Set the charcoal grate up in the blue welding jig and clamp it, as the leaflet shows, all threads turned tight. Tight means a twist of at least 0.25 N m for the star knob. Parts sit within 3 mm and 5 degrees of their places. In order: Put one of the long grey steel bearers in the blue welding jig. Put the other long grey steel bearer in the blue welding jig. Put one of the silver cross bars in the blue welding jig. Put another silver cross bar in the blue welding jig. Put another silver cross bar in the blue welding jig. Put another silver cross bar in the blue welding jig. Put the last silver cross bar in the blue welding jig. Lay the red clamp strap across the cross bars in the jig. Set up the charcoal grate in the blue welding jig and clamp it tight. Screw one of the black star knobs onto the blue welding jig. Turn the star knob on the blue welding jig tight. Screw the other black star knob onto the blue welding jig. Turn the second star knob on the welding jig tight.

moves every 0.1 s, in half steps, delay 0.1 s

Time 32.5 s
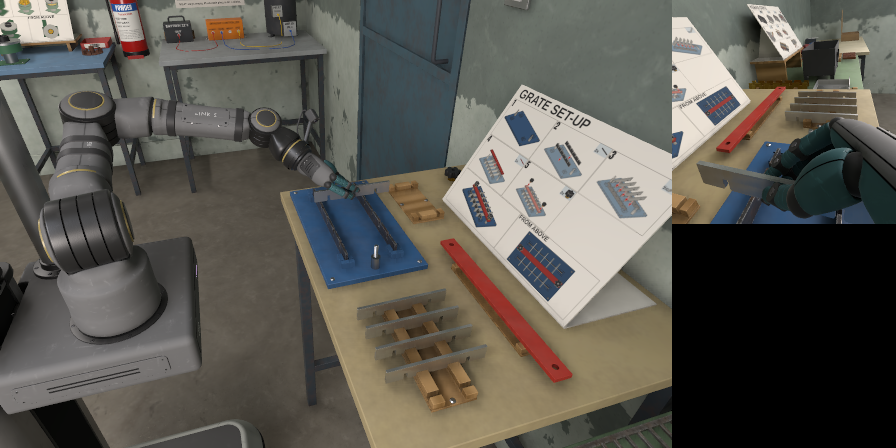C536 R512616443576562520525501403000t513534605i520547605m506546605e395576435

R471524603
R477546582
R487562550
R493562526
R498542509
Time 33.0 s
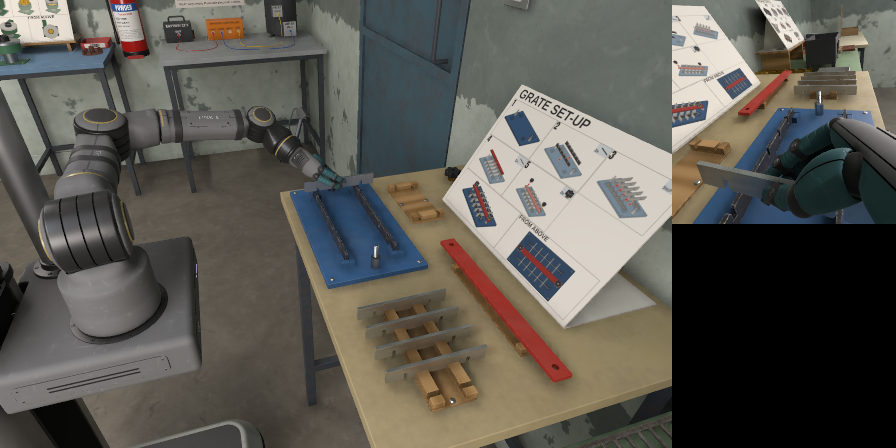C536 R507624463576562520525501403000t513534605i520547605m506546605e397585438

hold
hold
R501498499
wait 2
R503502500497500500500
R503506500494498500500
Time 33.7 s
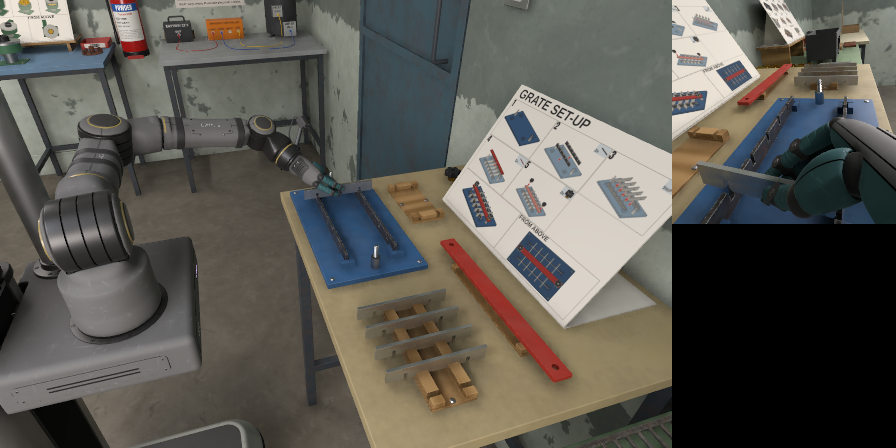C536 R506628464576562521525502403000t513534605i520547605m506546605e397588438

R503510500492496500500
R501510499492496500500
R500510500
R501510499497498500500
R501512499
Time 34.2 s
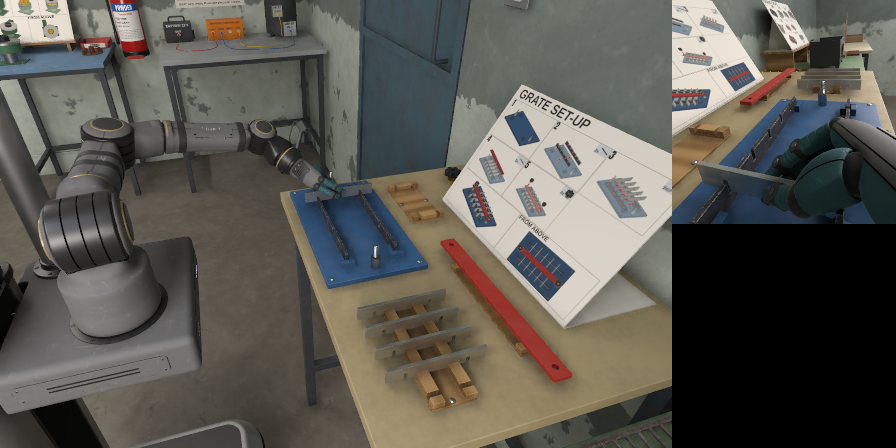C536 R506631464575563519527496404000t513534605i520547605m506546605e398590438

R501512499
R501514499
R501514499
R501512499
hold
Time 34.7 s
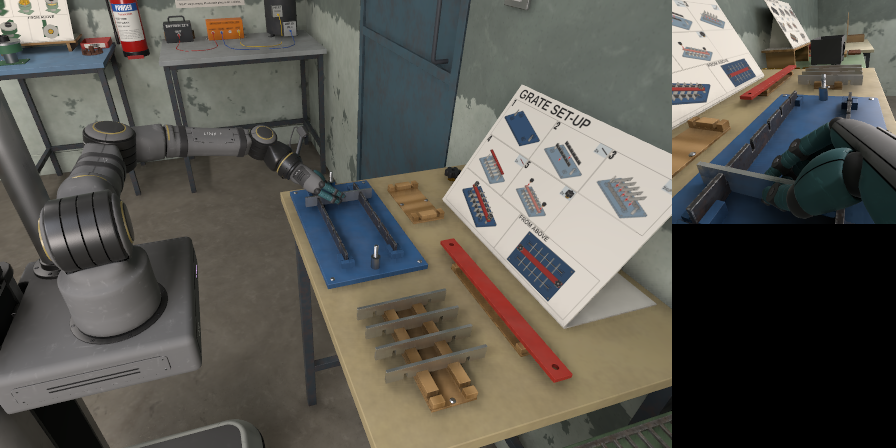C536 R507634464575563519527496404000t513534605i520547605m506546605e398591439

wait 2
R501500499t501507498i500497499m500496498
R501498499t499500500i500499500m500499500
Rt500499500i500501500m500501500
R501494499t500499500i500502500m500502500
R501478499t500498500i500503500m500503500
R503454497t500498500i500503500m500503500
R505426488t500491499i500508500m500508500
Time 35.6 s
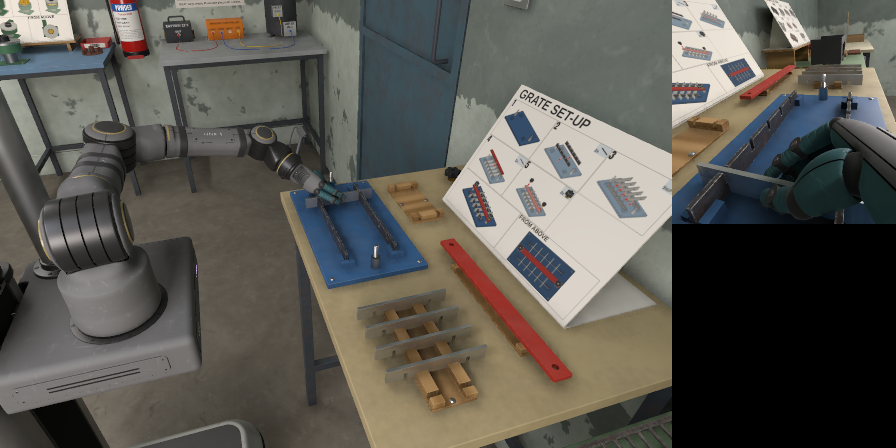C536 R506633464575563519527496404005t513531605i520549606m506548605e398591438

R510412474i500506500m500506500
R517426440t500494500
R527454405
R534480382
R537494374
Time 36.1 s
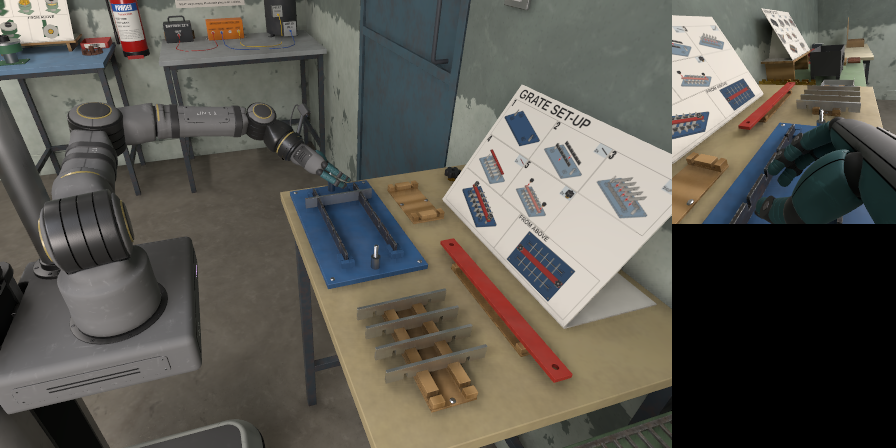C536 R509618455575563519528496404020t513523605i520556606m506555605e395581436

R535498372
R535500372501500501500
R535500372
R538500372
R536500371
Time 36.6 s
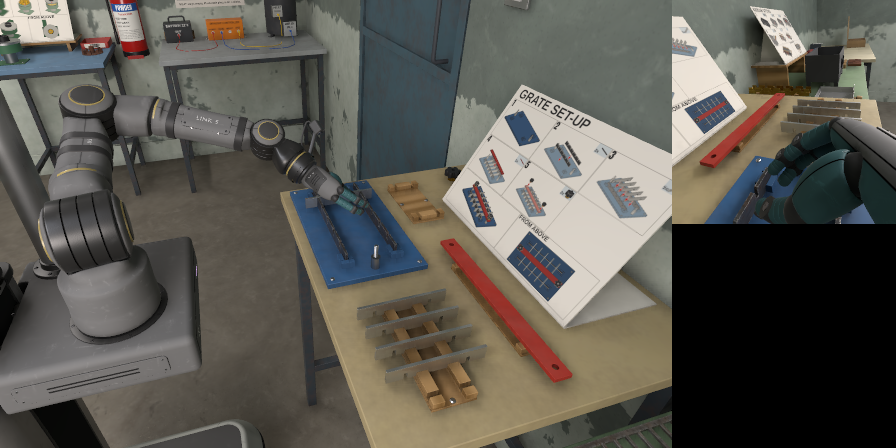C536 R517617427574564520528497404020t513523605i520556606m506555605e397573434

R535498372501500499500
R535498372
R535498372503500500500
R536500371
R536500371
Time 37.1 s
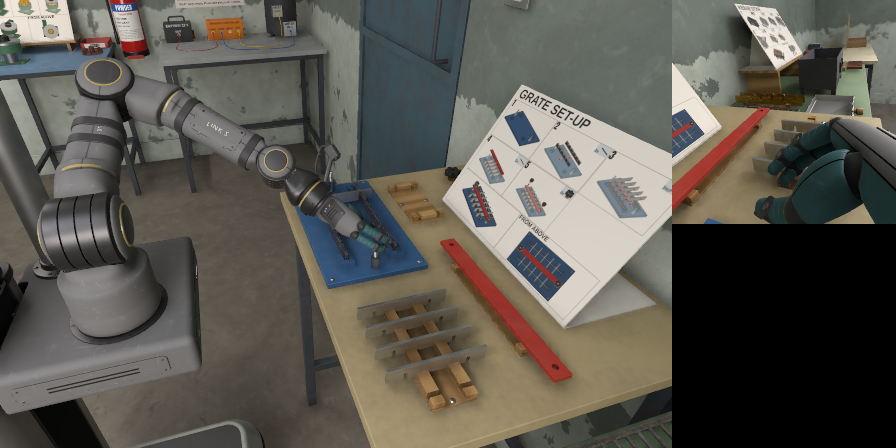C536 R525617398575563521528498404020t513523605i520556606m506555605e411560431

R535500372
R535500372501502501500
R535500372e593452419
R535502375e588462412
R533518384e587480420
